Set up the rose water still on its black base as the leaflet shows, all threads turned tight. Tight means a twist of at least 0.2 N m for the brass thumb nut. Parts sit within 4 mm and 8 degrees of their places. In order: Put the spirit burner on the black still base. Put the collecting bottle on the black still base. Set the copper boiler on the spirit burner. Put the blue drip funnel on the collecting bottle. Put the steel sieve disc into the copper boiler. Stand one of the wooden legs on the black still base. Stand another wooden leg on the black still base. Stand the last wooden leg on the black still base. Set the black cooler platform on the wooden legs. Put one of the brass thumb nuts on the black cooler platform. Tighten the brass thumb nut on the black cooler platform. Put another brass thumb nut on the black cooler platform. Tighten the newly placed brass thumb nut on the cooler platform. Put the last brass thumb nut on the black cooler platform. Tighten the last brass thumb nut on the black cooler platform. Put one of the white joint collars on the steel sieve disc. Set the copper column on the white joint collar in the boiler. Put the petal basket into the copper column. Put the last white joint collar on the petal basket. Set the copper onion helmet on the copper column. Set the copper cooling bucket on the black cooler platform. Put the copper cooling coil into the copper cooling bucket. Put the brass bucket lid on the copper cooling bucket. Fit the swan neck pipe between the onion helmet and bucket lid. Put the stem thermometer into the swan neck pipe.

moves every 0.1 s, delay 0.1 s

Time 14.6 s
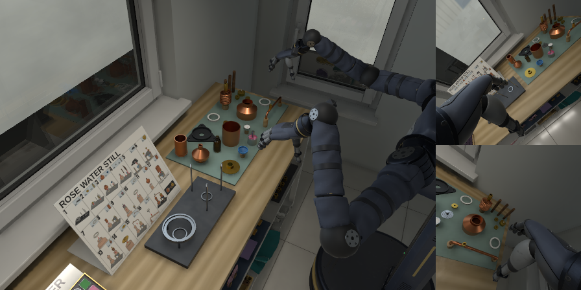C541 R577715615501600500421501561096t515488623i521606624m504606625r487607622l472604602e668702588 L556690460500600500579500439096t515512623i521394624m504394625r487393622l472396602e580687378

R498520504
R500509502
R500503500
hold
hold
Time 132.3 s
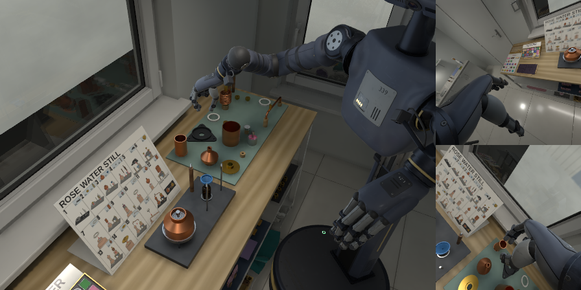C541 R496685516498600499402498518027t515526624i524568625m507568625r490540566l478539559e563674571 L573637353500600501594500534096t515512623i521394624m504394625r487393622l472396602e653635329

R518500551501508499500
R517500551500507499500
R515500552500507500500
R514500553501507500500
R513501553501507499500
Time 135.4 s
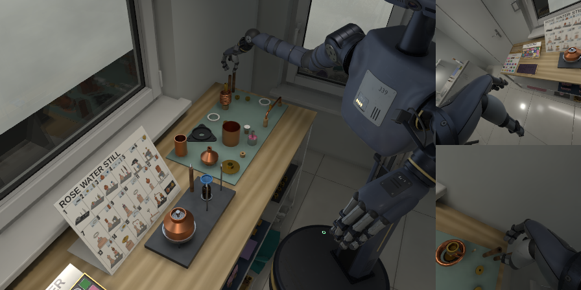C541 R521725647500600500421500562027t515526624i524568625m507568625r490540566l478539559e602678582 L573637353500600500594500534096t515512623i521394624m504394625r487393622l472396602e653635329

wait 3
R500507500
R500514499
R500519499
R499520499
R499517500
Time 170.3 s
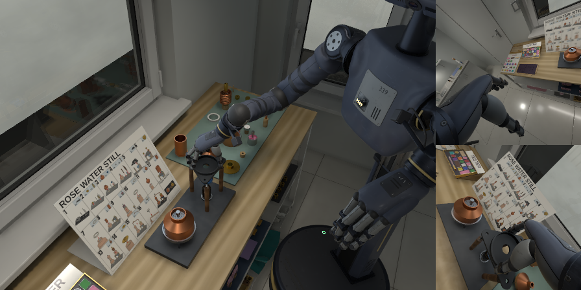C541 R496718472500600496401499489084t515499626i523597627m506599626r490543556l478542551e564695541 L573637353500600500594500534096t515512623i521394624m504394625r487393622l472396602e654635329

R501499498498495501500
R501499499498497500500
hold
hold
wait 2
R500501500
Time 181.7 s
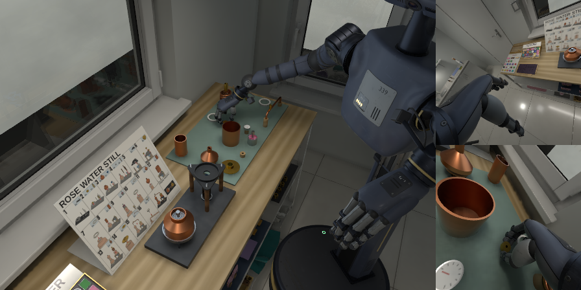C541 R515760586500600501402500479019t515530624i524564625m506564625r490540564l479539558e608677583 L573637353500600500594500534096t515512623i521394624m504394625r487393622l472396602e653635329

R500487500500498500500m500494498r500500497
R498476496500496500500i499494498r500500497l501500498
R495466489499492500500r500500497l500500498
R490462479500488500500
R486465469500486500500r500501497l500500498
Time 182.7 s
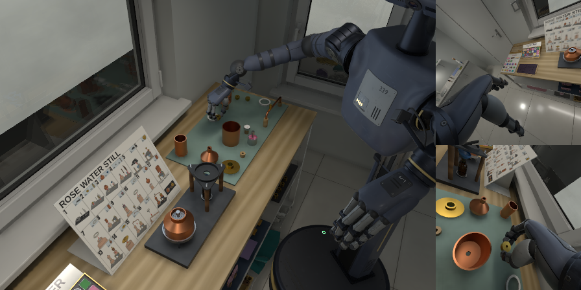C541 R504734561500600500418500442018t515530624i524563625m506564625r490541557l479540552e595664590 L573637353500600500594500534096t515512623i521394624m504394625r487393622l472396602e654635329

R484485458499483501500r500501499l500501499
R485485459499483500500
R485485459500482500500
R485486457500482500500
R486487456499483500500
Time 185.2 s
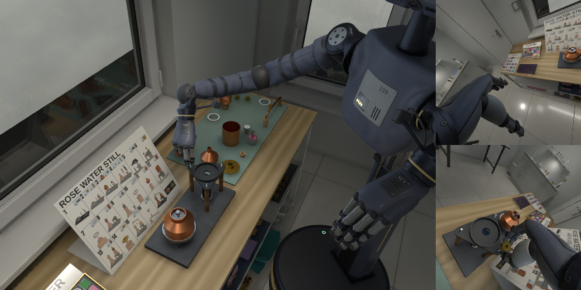C541 R482718480500600500497500400018t515530624i524563625m506564625r490542556l478541551e546677546 L573637353500600500594500534096t515512623i521394624m504394625r487393622l472396602e654635329

R500505501
R500505500
R500504500
R500504500
R500503500
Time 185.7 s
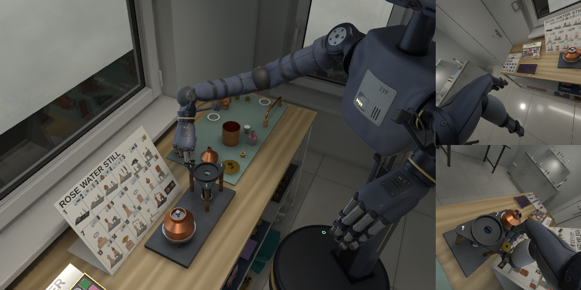C541 R482721481500600500497500400018t515530624i524563625m506564625r490542556l478541551e546678545 L573637353500600500594500534096t515512623i521394624m504394625r487393622l472396602e654635329

R500502500
R500502500
R500502500
hold
hold
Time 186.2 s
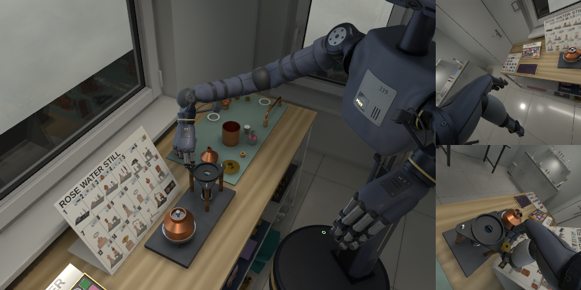C541 R481722481500600500497500400018t515530624i524563625m506564625r490542556l478541551e546678545 L573637353500600500594500534096t515512623i521394624m504394625r487393622l472396602e654635329

hold
R500503500
R500505500500502500500
R500504500500505500500
R500501501500508500500
R501501501500512500500
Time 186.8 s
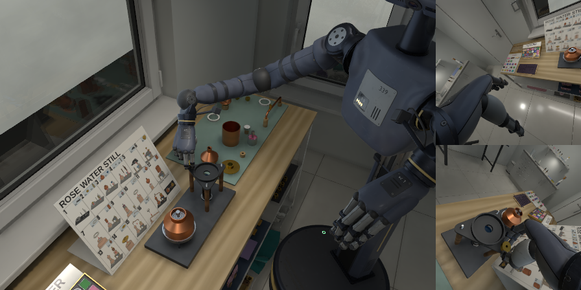C541 R481724481500600500492500400018t515530624i524563625m506563625r490542556l478541551e548679546 L573637353500600500594500534096t515512623i521394624m504394625r487393622l472396602e654635329

R500501500500515500500
R500501500500517500500
R500501501500517500500
R500501500500517500500
R500501500500517500500
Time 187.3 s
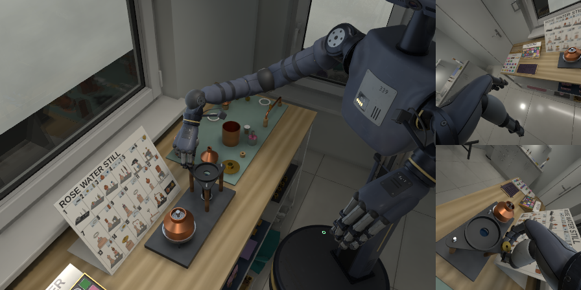C541 R482724481500600500464500407018t515530624i524563625m506563625r490542556l478541551e553682550 L573637353500600500594500534096t515512623i521394624m504394625r487393622l472396602e654635329

R500501500500517500500
R501501500500517500500
R501501500500517500500t502510498m499494497r500501499l500501500
R500501500500517500500
R500501500501517499500
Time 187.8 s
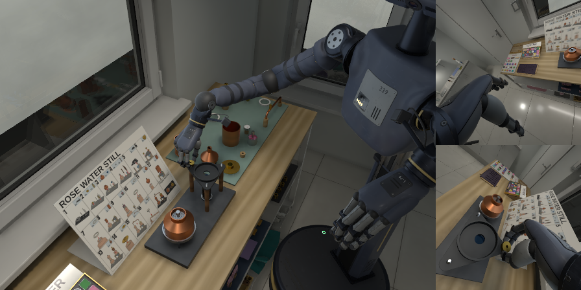C541 R482724481499600499435499424018t515530624i524563625m506563625r490543556l478542551e557685551 L573637353500600500594500534096t515512623i521394624m504394625r487393622l472396602e654635329

R501501500501517499500
R501501500500516500500
R501501500500514500500
R501501500500510500500
R501501500500506500500
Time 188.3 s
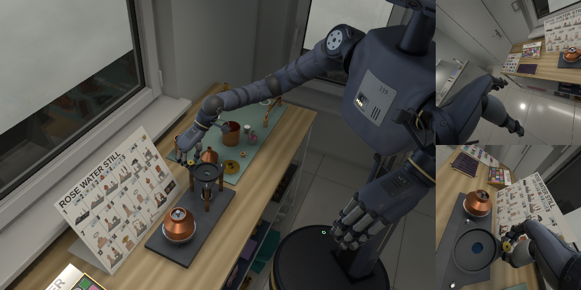C541 R482724481500600500416500446018t514530624i524563625m505563625r490543556l478542551e559688548 L573637353500600500594500534096t515512623i521394624m504394625r487393622l472396602e654635329

R500501500500503500500
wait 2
Rt501505499i500497499m500497499
Rt499500500i500499500m500499500
Rt500499500i500502500m500502500
Rt500497500i500503500m500503500
Rt500496500i500504500m500504500
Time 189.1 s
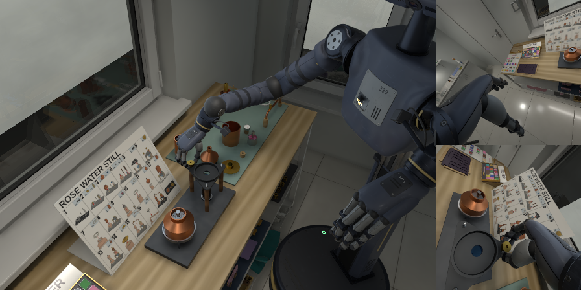C541 R482724481500600500414500449021t514528624i524565625m505565625r490543556l478542551e560689548 L573637353500600500594500534096t515512623i521394624m504394625r487393622l472396602e654635329

Rt500494500i500506500m500506500r500499502l500499501
Rr500498506l501498505
Rt501497500m501503500r500498506l500499503
Rt501499500r500497504l501499505
Rr500500504l500500503
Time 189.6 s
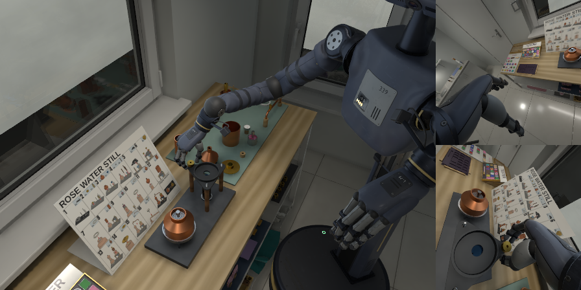C541 R482724481500600500414500449034t515522624i524571625m506571625r490540561l478541555e560689548 L573637353500600500594500534096t515512623i521394624m504394625r487393622l472396602e654635329

Rl500500502
Rr500501503l500500502
R500500500500500499500
R499500500500500496500
R497499499499500493500l501499501
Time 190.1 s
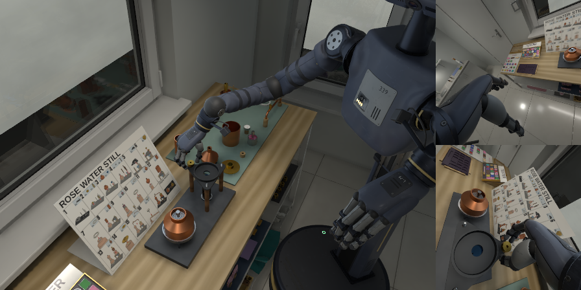C541 R482724481501600500414501449034t515522624i524571625m506571625r490540566l478540559e559688547 L573637353500600500594500534096t515512623i521394624m504394625r487393622l472396602e654635329

R496498499497500491500
R496499499497500491500
R497499500498500493500
R505498496499500496500
R519498488
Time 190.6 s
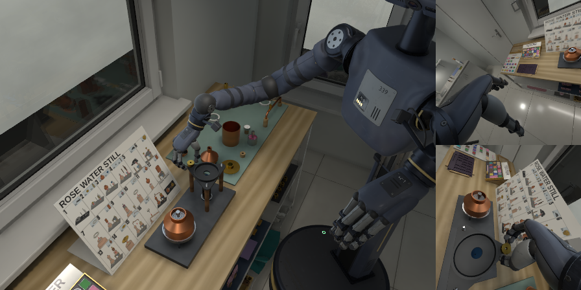C541 R481724480516599496415511449034t515522624i524571625m506571625r490540566l479539559e555687544 L573637353500600500594500534096t515512623i521394624m504394625r487393622l472396602e654635329

R519499494
R504500512
R489502525
R481503530
R485502515m499493499
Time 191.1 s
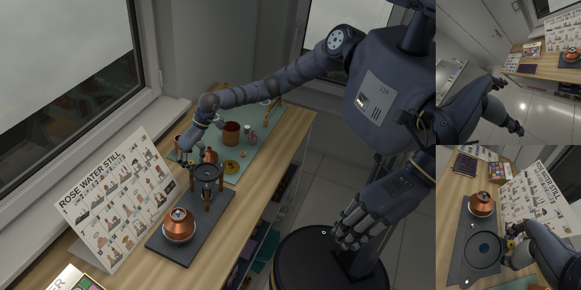C541 R483723483516599495415511448037t515522624i525574625m507575625r490540566l479539559e557686548 L573637352500600501594500534096t515512623i521394624m504394625r487393622l472396602e654635329

R493500491m500498500
R507498474
R520497474
R519499490
R503501513
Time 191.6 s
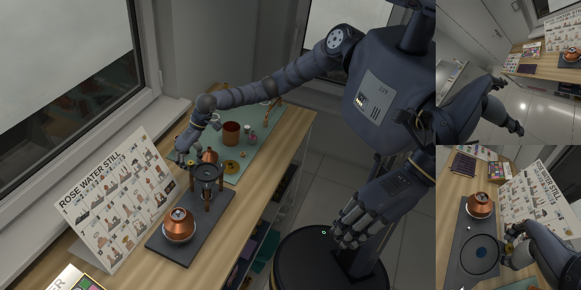C541 R486723477516599496415512449034t515522624i524571625m507571625r490540566l479539559e557688545 L573637352500600501594500534096t515512623i521394624m504394625r487393622l472396602e654635329

R489502527
R482503531
R485503515
R493500490
R506498474
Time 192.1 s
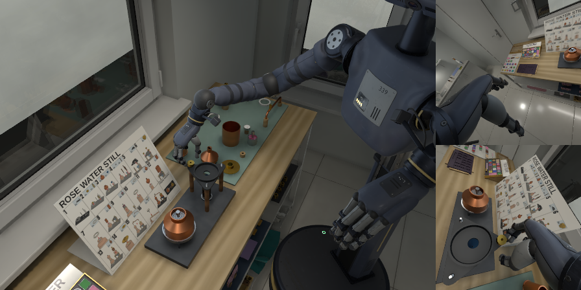C541 R480724485517599496415512449035t515522624i524572625m507571625r490540566l479539559e555686547 L572637353500600500594500534096t515512623i521394624m504394625r487393622l472396602e654635329

R520497475
R519499490
R503500513
R489502527
R482503530
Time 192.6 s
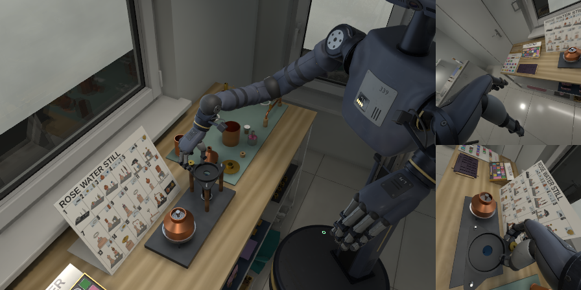C541 R485723480516599495415511448037t515522624i524571625m508577626r490540566l479539559e557687548 L573637352500600501594500534096t515512623i521394624m504394625r487393622l472396602e654635329

R485502515
R493500490
R506498474
R520497475
R519499490
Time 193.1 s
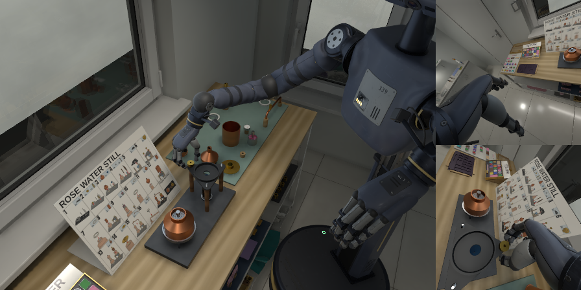C541 R483723479516599496415512449034t515522624i524571625m507571625r490540566l479539559e556687545 L573637353500600500594500534096t515512623i521394624m504394625r487393622l472396602e654635329

R504501513
R489502527
R481503530
R485502515m498493499
R493500491m499498500
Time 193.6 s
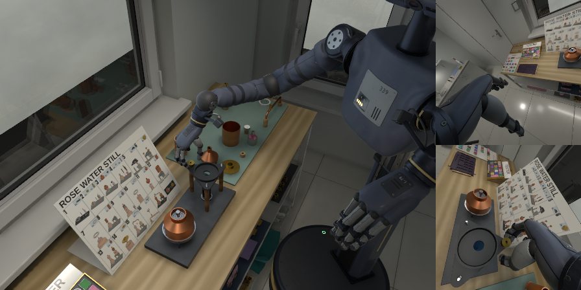C541 R481724486516599496415512449036t515522624i525574625m507572625r490540566l479539559e556686549 L573637352500600500594500534096t515512623i521394624m504394625r487393622l472396602e654635329

R506498474
R520497474m500501500
R519498490
R504500513
R489502527
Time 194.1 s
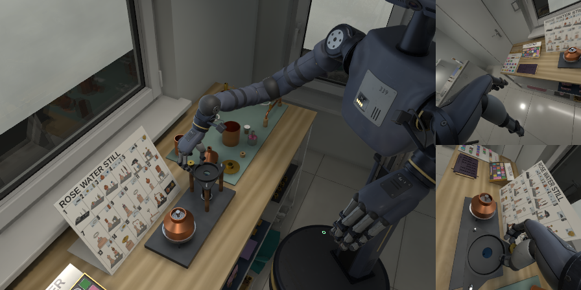C541 R486723478516599496415512449035t515522624i524571625m506572625r490540566l479539559e557687547 L573637352500600501594500534096t515512623i521394624m504394625r487393622l472396602e654635329

R481504531
R485503515m500493499
R493500490m500498500
R506498473
R520497475
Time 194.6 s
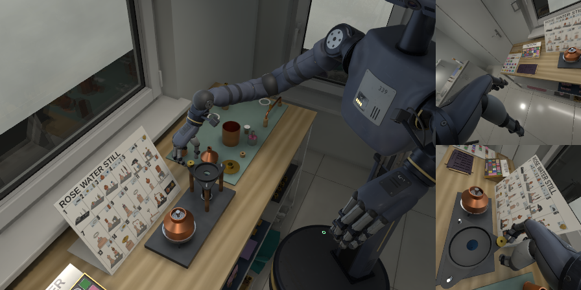C541 R481724482516599495415512449034t515522624i524571625m506571625r490540566l479539559e555686545 L573637353500600500594500534096t515512623i521394624m504394625r487393622l472396602e654635329

R519498491
R504500513
R489502527
R481504530
R485503515m499493498
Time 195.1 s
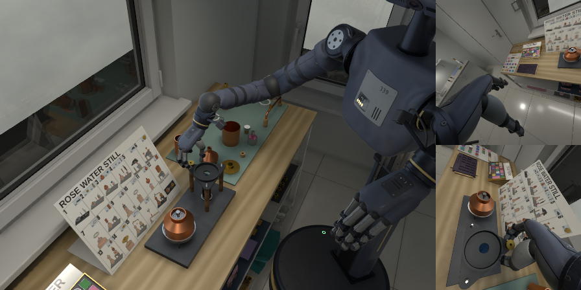C541 R483723483516599495415511448038t515522624i525575626m506574626r490540566l479539559e557686549 L573637352500600501594500534096t515512623i521394624m504394625r487393622l472396602e654635329

R493500490m500498499
R506497474
R520497475m500501500
R519499490
R504501513
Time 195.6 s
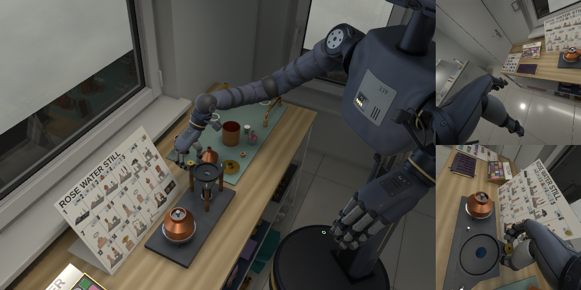C541 R486723477516599496415512449034t515522624i524571625m506571625r490540566l479539559e557688545 L573637352500600501594500534096t515512623i521394624m504394625r487393622l472396602e654635329

R489502527
R481503530
R485502515m499493499
R493500490m500498500
R499498478
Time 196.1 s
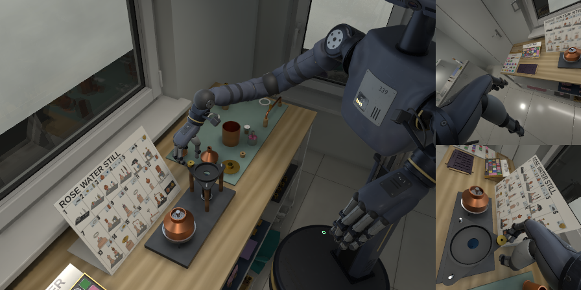C541 R480724485516599496415512449034t515522624i524572625m506571625r490540566l479539559e555686547 L572637353500600500594500534096t515512623i521394624m504394625r487393622l472396602e654635329

R501498486
hold
hold
hold
hold
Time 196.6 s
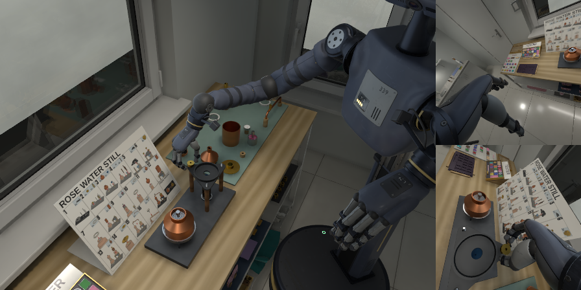C541 R481723480516599496415512449034t515522624i524571625m506571625r490540566l479539559e554686544 L573637353500600500594500534096t515512623i521394624m504394625r487393622l472396602e654635329

R512499493
R522499489
R513500503
R496501521
R485502529
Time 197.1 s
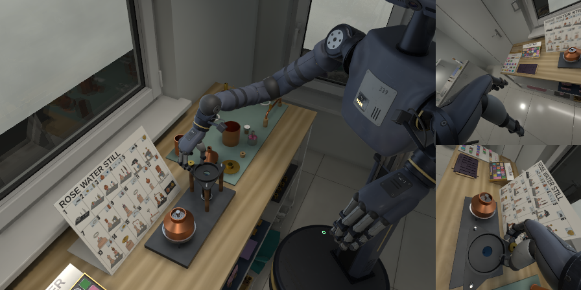C541 R486723479516599496415511448036t515522624i524571625m507575626r490540566l479539559e557687547 L573637352500600501594500534096t515512623i521394624m504394625r487393622l472396602e654635329

R482503526500500499500
R488502504m500496499
R499499479i499496500m500499500
R514497472i500499500
R522497480m500501500
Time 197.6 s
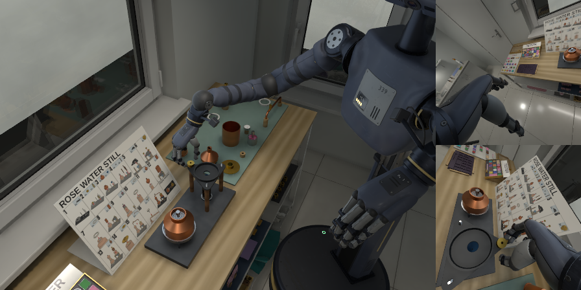C541 R481724481517598495415512448034t515522624i524571625m506571625r490540566l479539559e555687545 L573637353500600500594500534096t515512623i521394624m504394625r487393622l472396602e654635329

R512500502
R496501522
R485503530
R482504526m499493499
R488501504
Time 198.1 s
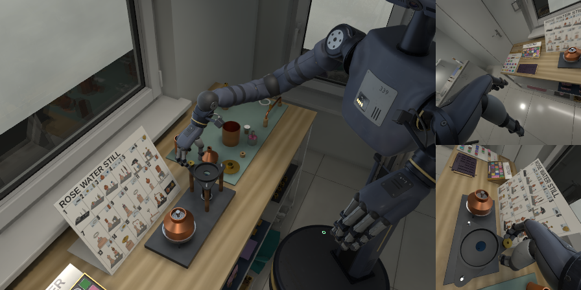C541 R483723483516599495415511448038t515522624i525576626m507575626r490540566l479539559e557686549 L573637352500600501594500534096t515512623i521394624m504394625r487393622l472396602e654635329

R499498479i499496500m500499500
R514498472
R522498480
R512500502i500501500
R495501522i500501500
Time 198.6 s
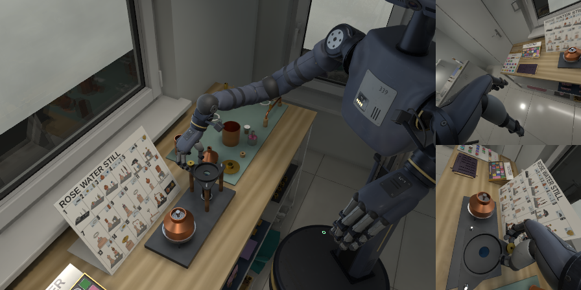C541 R486723477516599496415512448034t515522624i524571626m506571625r490540566l479539559e557687546 L573637352500600501594500534096t515512623i521394624m504394625r487393622l472396602e654635329

R484502530
R482503526
R489502503i499495499m499496499
R499499479i499496499m500499500
R513497472i500499500
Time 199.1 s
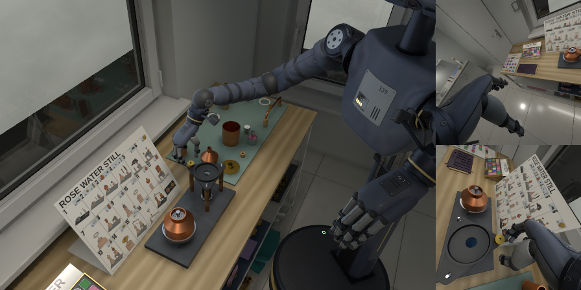C541 R480724484517598495415512448034t515522624i524571625m506571625r490540566l479539559e555686546 L572637353500600500594500534096t515512623i521394624m504394625r487393622l472396602e654635329

R522497480m500501500
R512500502
R496501522
R485503530
R482504526m499493499
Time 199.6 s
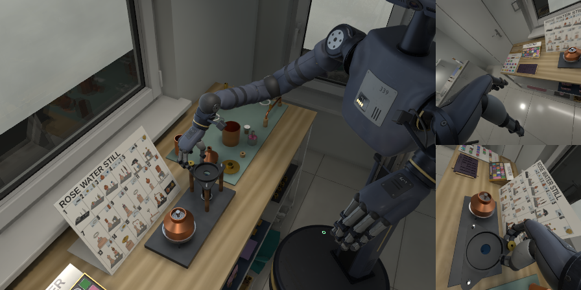C541 R484723482516599495415511448038t515522624i525573626m507577626r490540566l479539559e557686549 L573637352500600501594500534096t515512623i521394624m504394625r487393622l472396602e654635329

R488501504i498495499
R499498479m500499500
R514497472
R522498481m500501500
R512500502
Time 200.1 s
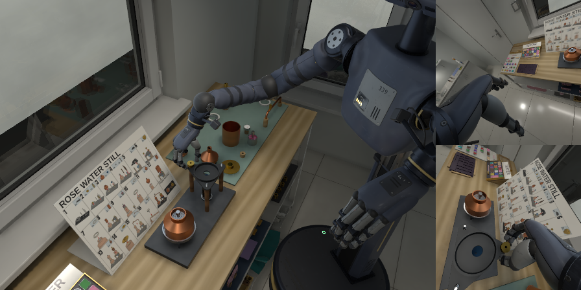C541 R484723478517598496415512448034t515522624i523571625m506571625r490540566l479539559e556687545 L573637352500600500594500534096t515512623i521394624m504394625r487393622l472396602e654635329

R495501521
R484503529
R482503526m499493499
R489501505
R499499480m500499500
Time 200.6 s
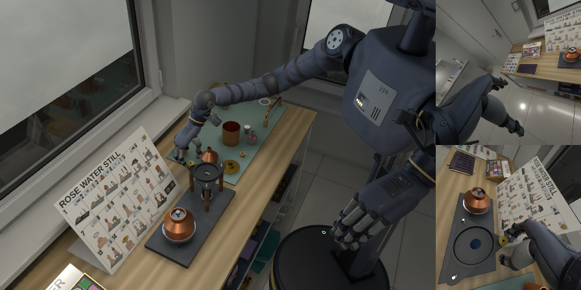C541 R481724486517599496415512448036t515522624i524574625m506572625r490540566l479539559e556685549 L573637352500600500594500534096t515512623i521394624m504394625r487393622l472396602e654635329

R513498472
R522498480m500501500
R512500502
R495501522
R484502530
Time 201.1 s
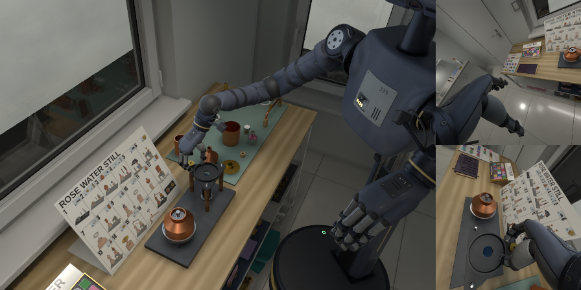C541 R486723478516599496415512448035t515522624i523571625m507573626r490540566l479539559e557687546 L573637352500600501594500534096t515512623i521394624m504394625r487393622l472396602e654635329

R482503526m499493498
R489501504
R499498479m500499500
R513497472
R522498480
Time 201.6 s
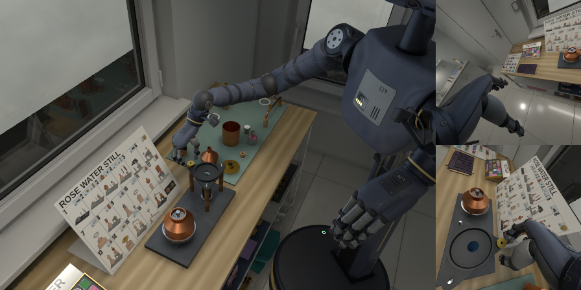C541 R481724482517598495415512448034t515522624i523571625m506571625r490540566l479539559e555686546 L573637353500600500594500534096t515512623i521394624m504394625r487393622l472396602e654635329

R512500502m500501500
R496501522
R485503529
R482504525m499493499
R488501504
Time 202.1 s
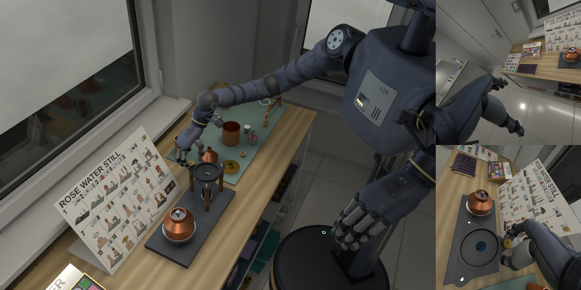C541 R482724485516599495415512448038t515522624i525576626m507573625r490540566l479539559e556685549 L573637352500600500594500534096t515512623i521394624m504394625r487393622l472396602e654635329

R499498480m500499500
R514497473
R522498481
R512500502
R495501521
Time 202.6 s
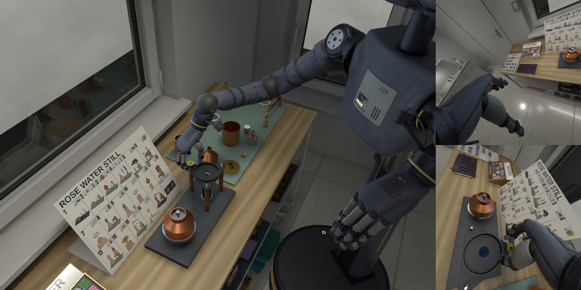C541 R486723477516599496415512448034t515522624i523571625m506571625r490540566l479539559e557687546 L573637352500600501594500534096t515512623i521394624m504394625r487393622l472396602e654635329

R484503529
R482503526
R489501504m499496499
R499499480m500499500
R513498473
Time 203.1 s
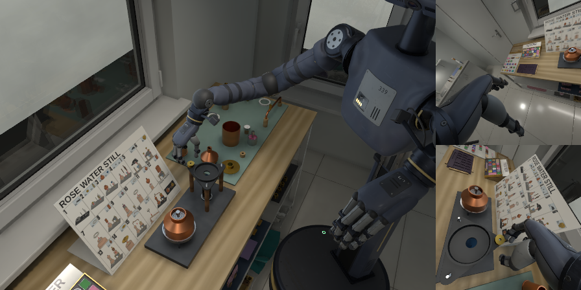C541 R480724484517598495415512448034t515522624i523571625m506571625r490540566l479539559e555686546 L572637353500600500594500534096t515512623i521394624m504394625r487393622l472396602e654635329

R522498480m500501500
R512500501
R495501522
R485502530
R482503526m499493499
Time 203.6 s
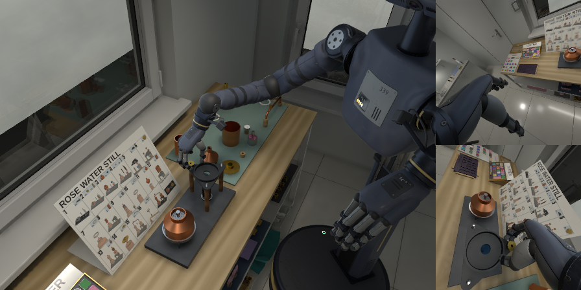C541 R484723482516599495415511448038t515522624i524573625m507577626r490540566l479539559e557686549 L573637352500600501594500534096t515512623i521394624m504394625r487393622l472396602e654635329

R488501504
R497499480m500499500
R501498480
R500499492m500501500
hold
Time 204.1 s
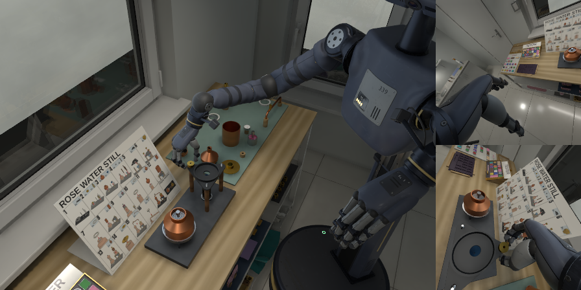C541 R480723480517599496415512448034t515522624i523571625m506571625r490540566l479539559e554686545 L573637352500600500594500534096t515512623i521394624m504394625r487393622l472396602e654635329

hold
hold
hold
R501500499501500502500
R502500500502500505500
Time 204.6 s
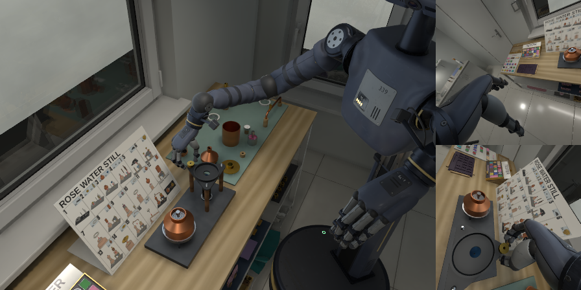C541 R480724481516599496415512448034t515522624i523571625m506571625r490540566l479539559e554686545 L573637353500600500594500534096t515512623i521394624m504394625r487393622l472396602e654635329

R504501501502499508500
R504502501502499510500
R504502500502500509500
R503501500501498506500
R501501500501491503500
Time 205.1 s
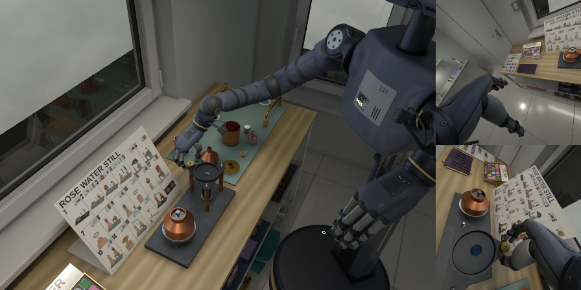C541 R482724481501600500415501448034t515522624i523571625m506571625r490540566l479539559e559688549 L573637353500600500594500534096t515512623i521394624m504394625r487393622l472396602e654635329

R500501500501484501500
R499500500500477500500
R500500501499472499500
R499499501499471500500
R500499500500470500500
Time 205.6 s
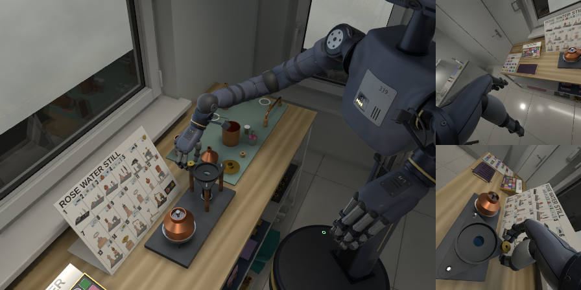C541 R482725481500600500441500419034t515522624i523571625m506571625r490540566l479539559e554682552 L573637353500600500594500534096t515512623i521394624m504394625r487393622l472396602e654635329

R500500500500470500500
R500500500500471500500
R500500500500474500500
R500499500500479500500
R500500500500488499500
